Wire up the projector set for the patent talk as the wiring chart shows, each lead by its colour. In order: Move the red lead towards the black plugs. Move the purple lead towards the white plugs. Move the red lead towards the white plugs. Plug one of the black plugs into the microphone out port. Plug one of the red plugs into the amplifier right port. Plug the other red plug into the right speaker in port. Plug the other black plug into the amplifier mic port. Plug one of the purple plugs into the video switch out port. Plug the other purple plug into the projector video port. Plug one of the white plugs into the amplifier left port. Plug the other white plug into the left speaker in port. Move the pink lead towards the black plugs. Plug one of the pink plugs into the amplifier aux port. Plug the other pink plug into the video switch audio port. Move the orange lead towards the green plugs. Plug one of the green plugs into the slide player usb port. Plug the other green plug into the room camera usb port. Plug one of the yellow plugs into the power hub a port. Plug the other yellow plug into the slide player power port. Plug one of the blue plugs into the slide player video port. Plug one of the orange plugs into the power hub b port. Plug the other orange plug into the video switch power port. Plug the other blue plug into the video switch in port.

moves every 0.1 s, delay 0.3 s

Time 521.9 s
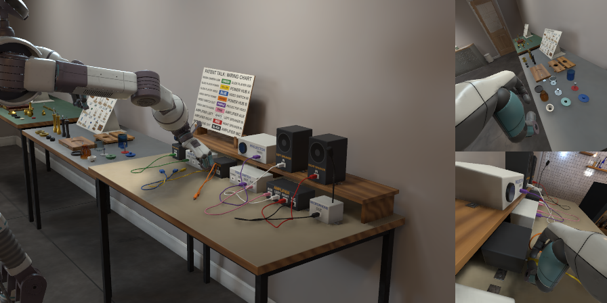C515 R480684865528595515550499413000t525543633i529569636m509556578e422578787 L320630958521597515558500419011t524464633i526420635m508446593e213552931

Rt501514493
R500500501
R502500503500501500500t502516492i500484491
R503500505t502519490i499482489
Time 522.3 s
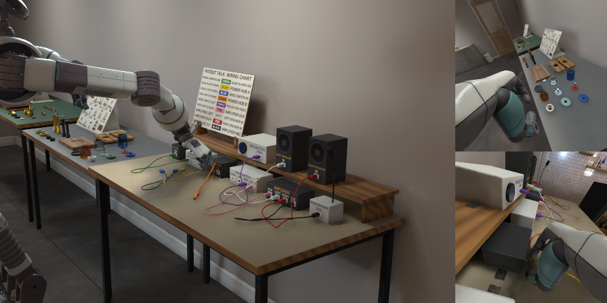C515 R480684865529595515549499413000t525543633i531569636m509556578e422578787 L320630958521597515558500419011t524464633i526420635m508446593e213552931

R504500504500501500500t503522488i501479486
R504501502t505525486i506476484
R505501503t505527484i506473481
R505501504t506528483i506472480
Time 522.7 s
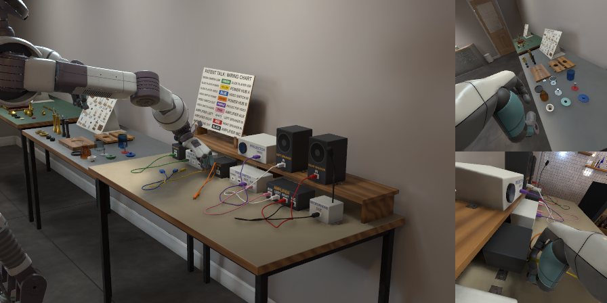C515 R480684866529595514548499412000t523543633i527570637m509556578e421579788 L319630958521597515558500419011t524464633i526420635m508446593e213552931

hold
Ri506472479
R500501501
R498501499
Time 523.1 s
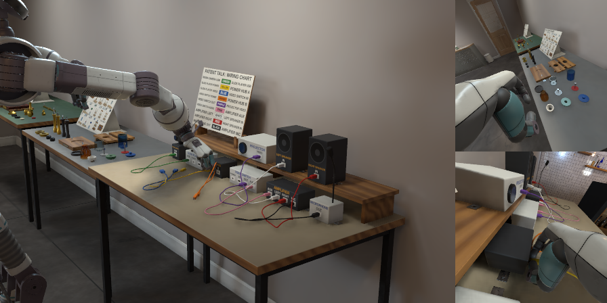C515 R481684866529595514548499412000t521544633i528570637m509556578e421579789 L319630958521597515558500419011t524464633i526420635m508446593e213552931

hold
hold
hold
hold
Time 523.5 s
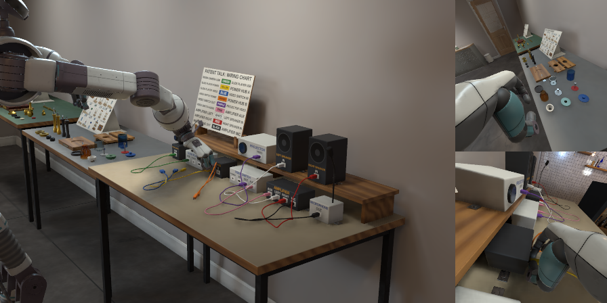C515 R481684866529595515548499412000t522544633i528570637m509556578e421579788 L320630958521597515558500419011t524464633i526420635m508446593e213552931

hold
R500500500500500500500
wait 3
Ri506473480
R499501499t505519489i503482487m500499504
R498501499t503504497i500498495m500498509
Rt502493500i498510498m500499509
Rt502492501i498511499m500500508
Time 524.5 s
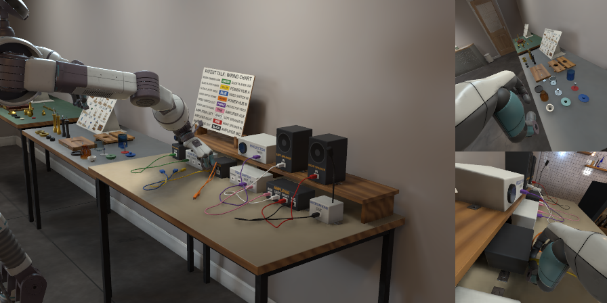C515 R481684866529595515548499412000t522544633i527570637m509555579e421579788 L320630958521597515558500419011t524464633i526420635m508446593e213552931

Rt501491501i498512501m499501507
Rt500496500i499505500
Rt500499499i500501500m500500503
Rt500501500i500498500
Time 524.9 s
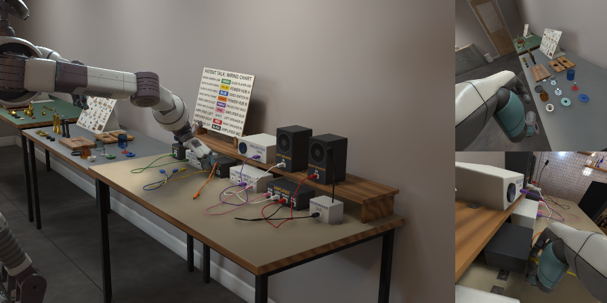C515 R481684866529595515548499412008t524538634i526579635m509554589e421579788 L320630958521597515558500419011t524464633i526420635m508446593e213552931

hold
R499499500
R498495499
R495490496
R490481492
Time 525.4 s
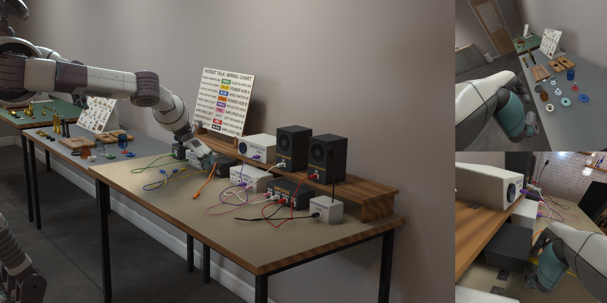C515 R481684866529595515548499412011t524536633i526580635m509554593e421579788 L320630958521597515558500419011t524464633i526420635m508446593e213552931

R483474488
R473468485500499500500
R463469486500497500500
R457474498500492500500
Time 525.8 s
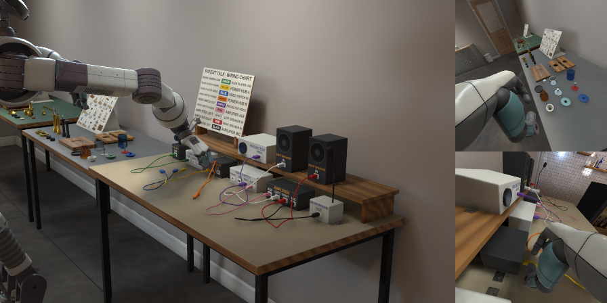C515 R477677863529594515548499412011t524536634i526580635m509554593e425573783 L320630958521597515558500419011t524464633i526420635m508446593e213552931

R457481513501488500500
R458492524501486499500
R460504529501486499500
R464516531502485499500
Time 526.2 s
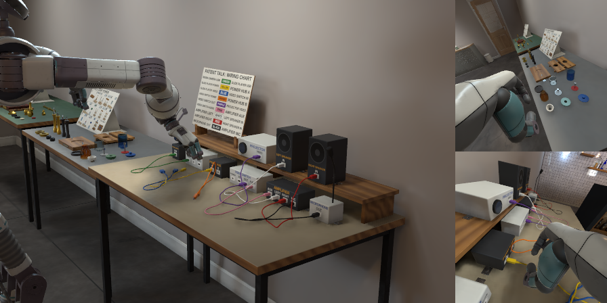C515 R461667862529594519557499418011t524536634i526580635m509554593e429563777 L320630957521597515558500419011t524464633i526420635m508446593e213552931

R470524529502486499500
R479530523502490500500
R488530517501494500500
R497524509501497500500
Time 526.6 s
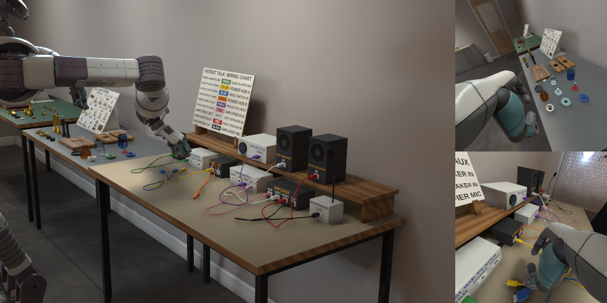C515 R447671874526593526572499430011t524536634i526580635m509554593e426565783 L320630958521597515558500419011t524464633i526420635m508446593e213552931

R500516505e497515501
R502507501e500510497
hold
hold
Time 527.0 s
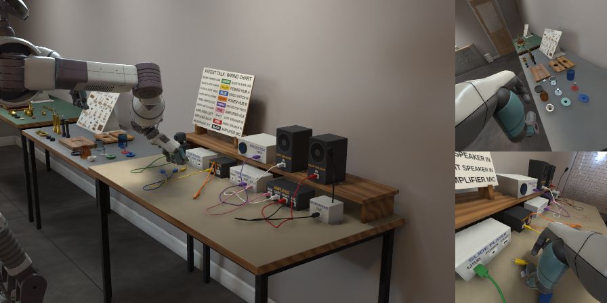C515 R444681879525593528576500435011t524536634i526580635m509554593e423572787 L320630958521597515558500419011t524464633i526420635m508446593e213552931

hold
hold
R501502502500501500500
R504503503500503500500
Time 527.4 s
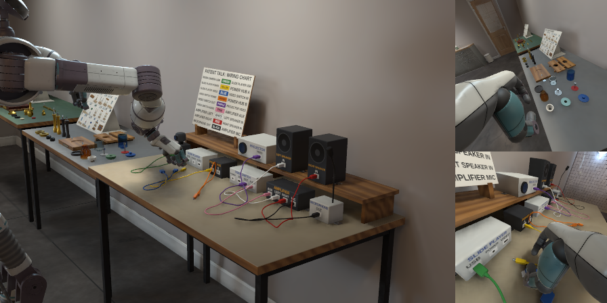C515 R444682879524593529576500435011t524536634i526580635m509554593e423574787 L320630958521597515558500419011t524464633i526420635m508446593e213552931

R507507506500506500500
R510510508500509500500
R508516508500508500500
R506517506500505499500
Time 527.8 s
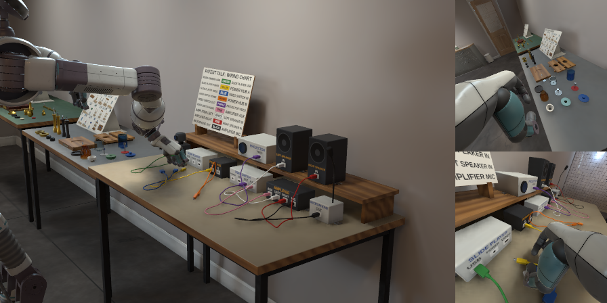C515 R445683880526593528573500432011t524536634i526580635m509554593e422575789 L320630958521597515558500419011t524464633i526420635m508446593e213552931

R504515503
R501510501
R500505500500500500500
hold
